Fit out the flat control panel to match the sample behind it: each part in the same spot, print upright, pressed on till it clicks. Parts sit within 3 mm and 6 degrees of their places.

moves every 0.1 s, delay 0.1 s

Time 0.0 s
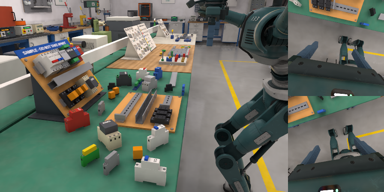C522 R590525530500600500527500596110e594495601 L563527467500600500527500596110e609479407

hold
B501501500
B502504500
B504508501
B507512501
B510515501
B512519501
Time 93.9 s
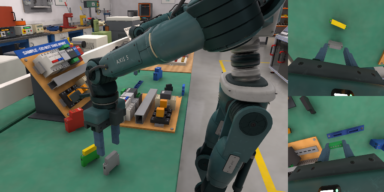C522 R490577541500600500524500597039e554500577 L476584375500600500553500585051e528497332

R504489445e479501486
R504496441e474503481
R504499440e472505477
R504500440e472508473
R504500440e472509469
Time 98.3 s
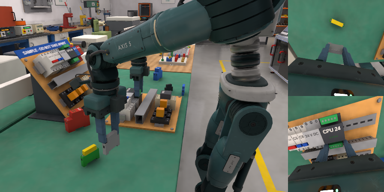C522 R495583475500600500523500597051e526512543 L477575376500600500554500584041e531494330

R500496501 L521463545500514500500
R500491501 L525469553500517499500e480502511
R501483503e498488506 L527482557500519499500
R502478508500500500509 L527493558500519500500
R506482521500501500500 L527499558500519500500
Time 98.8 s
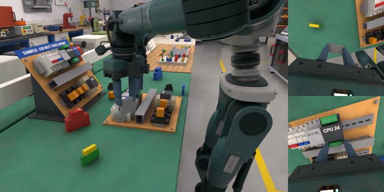C522 R495579476500600500523500597049e526510544 L488559400500600500574500567041e523494335

R509490535500502499500 L527500559500519499500
R512496549500503499500 L527500559500519499500
R514499557500503500500 L526500559500519500500
R516501561500503500500e539489545 L527500559500519501500e467515559
R516501562500503500500e542486542 L527500559500519500500e471512563
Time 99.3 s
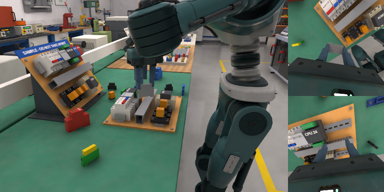C522 R500574496500600500527500596058e536505561 L503559432500600500593500537041e503505357

R516500562500503500500 L526500558500519500500e477510566
R516500562500503499500 L526501559500519500500
R516500562500503499500 L527504559501519500500
R516500562500503500500 L527509559501518500500
R516500562501504500500 L525520556501517500500
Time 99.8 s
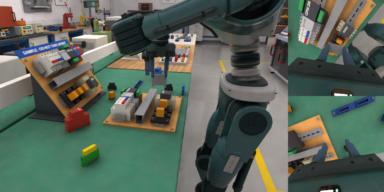C522 R508574529500600499532501595058e561498580 L517559463500600499600500503041e493511393

R516500562501504500500 L523531551501516500500
R516500562500503500500 L518540539501513499500
R516500562500503500500 L512543527501509500500
R516500562500503500500 L505540514501504500500
R515500560501503500500 L501533505
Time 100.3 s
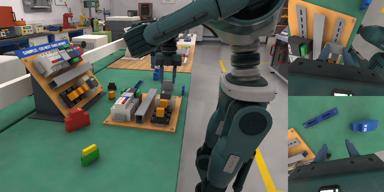C522 R517574562500600499538501593058e584492587 L528576487500600500597500478041e499518418

R513501552501503499500 L500521500
R510503542 L500511499
R507507527500501500500
R504510514
R501509505
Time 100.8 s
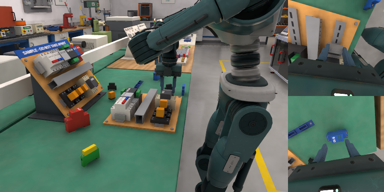C522 R523575587500600500541500591058e592490588 L528586488500600500597500477041e501523418

R500506501
hold
hold
hold
hold
hold
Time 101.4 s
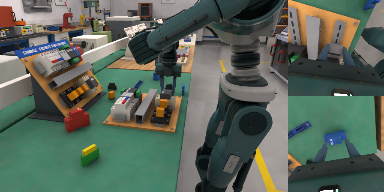C522 R523578588500600500541500591058e592490588 L528586488500600500597500477041e501523418

R498507500500501500500 L499501498
R497515500e490502500 L499501495500501500500
R497520500500501500500 L498502493e496497494
R497520500 L498502492
R500518499 L499502493
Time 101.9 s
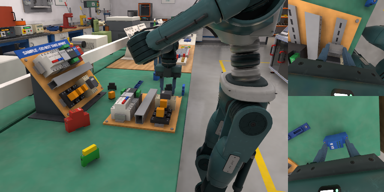C522 R522584588500600500543500590058e589491588 L528586486500600500597500476041e500522416

R500511500500500500477 L499502496
R500505500 L499502498
L499503499
L500506500
L500508500
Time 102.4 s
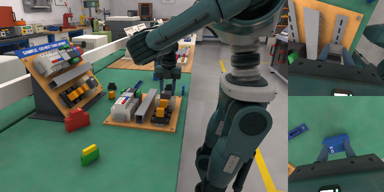C522 R522588588500600500543500590044e587493587 L527587484500600501597500476041e500522415

L500509500
L500511500
L500511500
L500509500
hold
hold
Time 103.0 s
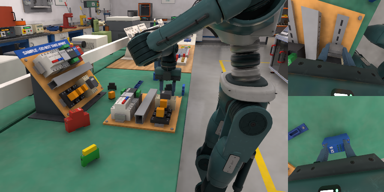C522 R522588588499600500543500590044e586493587 L528589484500600500597500476041e501523415

R501496501 L500506499
R501489500 L500502499
R499477500 L500500499
R499469500 L500499499
R500469500
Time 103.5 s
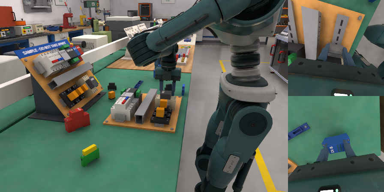C522 R522582588500600500543500590044e589492588 L528589484500600501597500476041e500523414

R500476500 L500499500
R500487500
hold
hold
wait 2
L500500500500500500514
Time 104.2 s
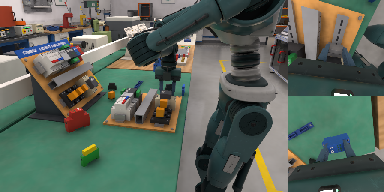C522 R522574588500600500543500590044e592489588 L528589484500600501597500476041e500523414

R500499499 L500500500500500500510
R499495497500502500500
R497489492500504500500
R493479480500508500500 L500496499
R488471466500513500500 L500489499
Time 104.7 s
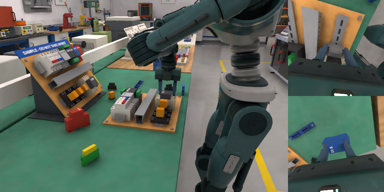C522 R521571586500600500547500589044e592489588 L527589484500600501597500476051e500523414

R483475453500519500500 L497477498
R481484445500522500500 L493468496500498500507
R480493441500524500500e466505497 L481469489500494500500
R479498440500525500500e461505495 L469476482500490500500
R479500440500525500500e455506491 L456487475500486500500
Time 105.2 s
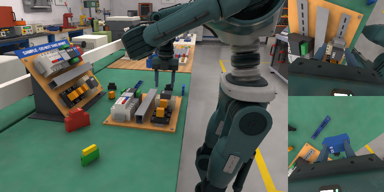C522 R512561559500600500576500566044e583490587 L522576481500600501598500482058e497518411

R479500440500525500500e453510487 L449496471500484499500
R479500440500525501500e454512484 L445500468500483499500
R480500440500525501500e452511479 L444500468500482500500
R479500440500525501500e451511474 L444499468500482501500
R479502440499525500500e452512469 L444499468500482500500
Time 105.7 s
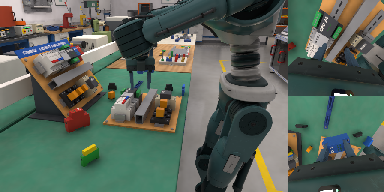C522 R501561527500600501597500526044e558495580 L494574465500600501599500513058e494513391

R479509440499525500500e455514465 L444500468500482500500
R480517443500524500500 L444500468500482500500
R483528450500521501500 L444500469499483501500
R486535459500517501500 L444499469500483501500
R491537474500511501500 L445499469500482500500
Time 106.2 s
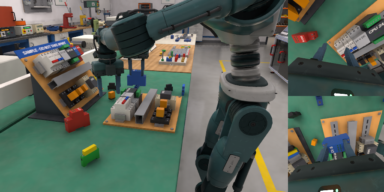C522 R491570497500600501599500484044e535503561 L464574448500600500590500544058e494509380

R495531488499506501500 L446500469500482500500
R499521497 L453501474500485501500e495492507
R500511500 L462504479500488501500e496495509
R500504500 L475508487500493501500
L488512494499497500500
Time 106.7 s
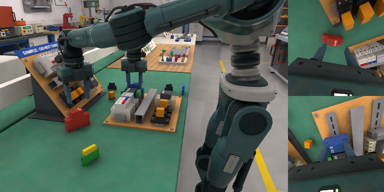C522 R489582492500600500597500476044e532511553 L439575434500600501575499567058e493506382

L496511498499499500500
L499507500
L500503500500500501500
hold
hold
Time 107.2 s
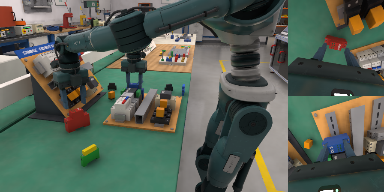C522 R489582492500600500597500477044e532512553 L438579433500600500574500568058e493508385

hold
hold
R500500498 L501507499
R499500496 L501514499
R498501493 L501520499
R498501492499500500500e495499494 L500520499500501500500
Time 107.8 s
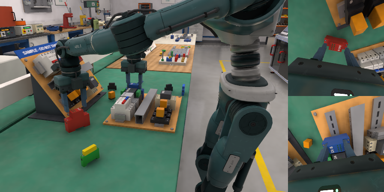C522 R489582491500600500597500477044e532512552 L438583433500600500574500568058e493509385

R498502494 L500516500
R499501496 L500511501500500500477
R500501498
R500502499
R500505500 L500500500
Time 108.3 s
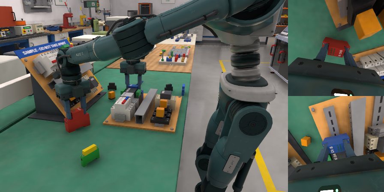C522 R488583488500600499597500477044e530512550 L438589432500600500574500567045e494512387

R500507500
R500509500
R500510500
R500511500
R500512500
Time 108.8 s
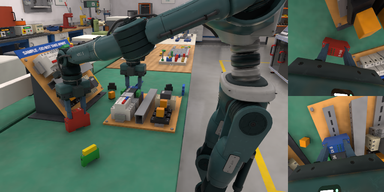C522 R489585488500600499597500477044e531513550 L438589432500600500574500567045e494512387

R500513500
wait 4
L497501500
hold
hold
hold
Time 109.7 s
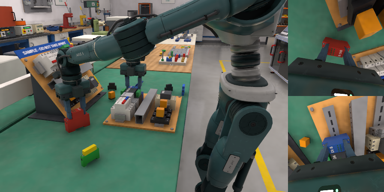C522 R489585488500600499597500477044e531513549 L438589432500600500574500567045e494513388

R500507500 L499495500
R500503500 L499488500
R500500500 L499477500
R500498500 L500469499
L500470499
L500477500
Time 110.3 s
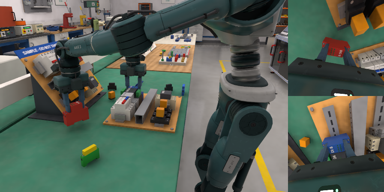C522 R489585488500600499597500477044e531513550 L438580432500600500574500567045e493509384

L501487500
hold
hold
hold
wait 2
L502500501
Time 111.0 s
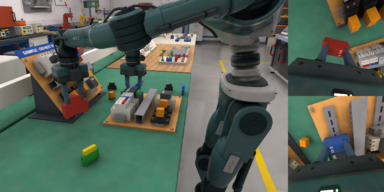C522 R489585488500600499597500477044e531513550 L438574432500600500574500567045e493507383

Le500498499
hold
hold
hold
R500499500499500500514
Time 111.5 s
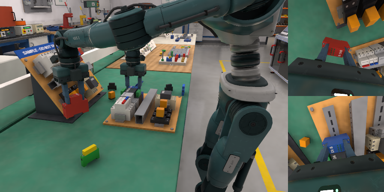C522 R489585488500600499597500477044e531513550 L438574432500600500574500567045e493506383

R500500500499500500510
hold
R500501500 L501499500
R500496500 L502495502500498500500
R501490500 L505489506500494500500
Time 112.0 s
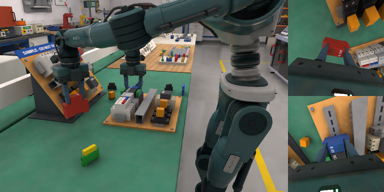C522 R488585488500600498597500477054e531513550 L438574432500600500574500568045e493506383

R501480500 L513475516500485500500
R503474501500498499497e497486505 L522464526500475500500
R510478504500493500500e501486510 L530461537500466500500
R520487510501486500507 L535467544500459500500
R535495517501476500500 L538480547500456500500e495498522
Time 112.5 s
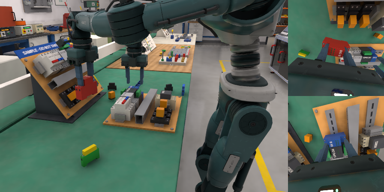C522 R491575490500600499599500483051e531508553 L449559445499600500540500592045e492503383

R548498523500467499500 L539492548500455500500e497503526
R557500527500461499500 L539498548500454500500
R560500529500459500500 L538500548501454500500
R562501530501458500500 L538500548501454500500
R562501530501457499500e543485533 L538501548500454500500
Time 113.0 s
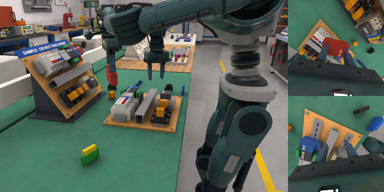C522 R518574503499600499589501546051e545504570 L469555471499600500459500591045e491505397

R559501530500457499500e546484528 L538504548500455500500
R555502529500458499500e550486525 L537511546501456500500
R549507525501464499500e548491520 L532521540501462501500
R542514520501471499500e540494513 L525531532500469500500
R530520513500481500500 L516540521500480500500
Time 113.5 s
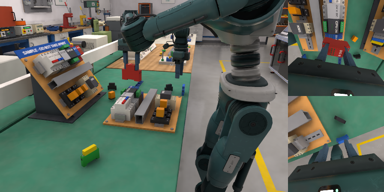C522 R547576518500600500536500593051e570497584 L488562494500600499407500538045e496513419

R519521506500490500500 L508543511501489500500
R509516502 L502539504e508514503
R502509500 L500532500
R500504500 L499520500500500500500
L500510500
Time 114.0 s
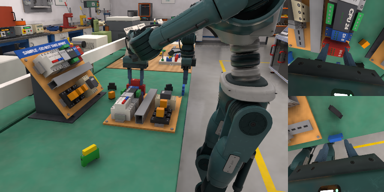C522 R554584520500600500523500597051e578499585 L491581499500600500403500524045e503521425

L500503500
hold
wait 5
L499499500
hold
L500499500
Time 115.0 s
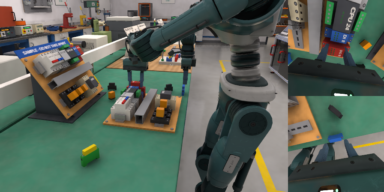C522 R554584520500600500523500597051e577499585 L491583499500600500403500524045e503522425

hold
hold
R500506500 L499500497
R499511500 L499501494
R499515500500501500500 L499502493
R500515500 L499502495
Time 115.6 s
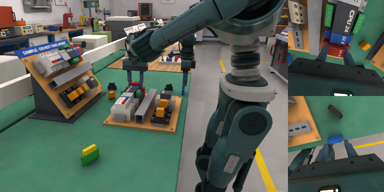C522 R554587520500600500523500597051e577500585 L491583497500600500403500524045e503522424

R500513500 L499502497
R500508500500500500481 L500503499
R500504500 L500506500
L500508500
L500510500
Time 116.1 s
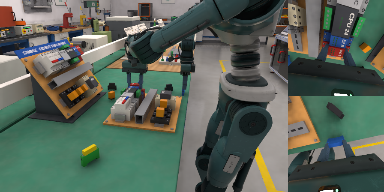C522 R554591520500600500524500597041e575502584 L490585496500600500403500524045e503523422

L500510500
L500510500
L500511500
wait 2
R500499500 L500507500
R500495500 L500502499
R499489500 L500499500
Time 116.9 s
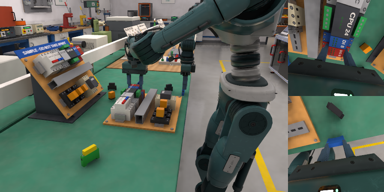C522 R554591520500600500524500597041e575502584 L490586496500600500403500524045e504524423

R499484500 L500497500
R500485500
R500489500e500492502
R500494500
hold
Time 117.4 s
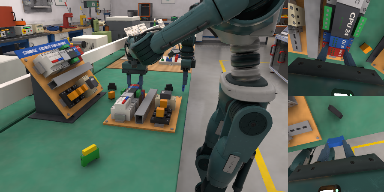C522 R554585520500600500524500597041e577499585 L490586496500600500403500524045e504524422

hold
hold
L500498500499500500514
R500499500 L500499500499500500510
R498495499500498500500 L501501499
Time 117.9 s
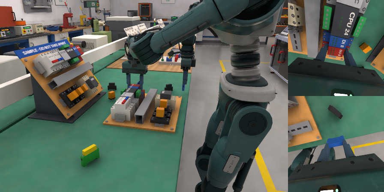C522 R554584520500600500524500597041e577499585 L490585496500600500403500524053e503524423

R492489496500494500500 L501502499
R474476490500484500500 L500497499
R458464482500473500500 L500490500
R460461473500463500500 L499480500500502500500e493489498
R473466465500457500500 L497472500500505500487
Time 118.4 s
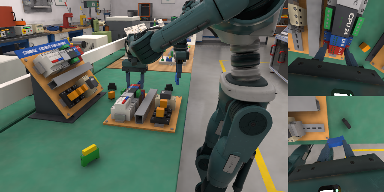C522 R542572515500600500495500600041e568496584 L490583496500600499403500524055e503523423

R488480464500454500500e450489476 L493475500499513501500
R497494466500453500500 L489485500497522501500
R492507468500453500500 L484493502496531501500
R484516469500454500500 L480497503496537502500
R481527472500460500500 L479500503497539503500
